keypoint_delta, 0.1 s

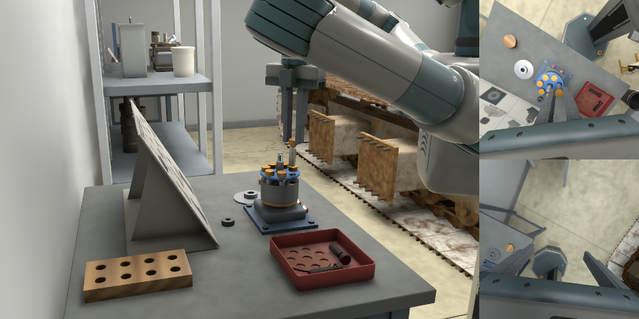R 255 137 1562, 0 100 0, 82 0 58, 128. L 122 257 997, 0 100 0, 81 0 -59, 21. Base. Camera 470, 0 30 95, 100 1 0

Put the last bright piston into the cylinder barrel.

R500500500 L501507499492499506507499495 B500500500
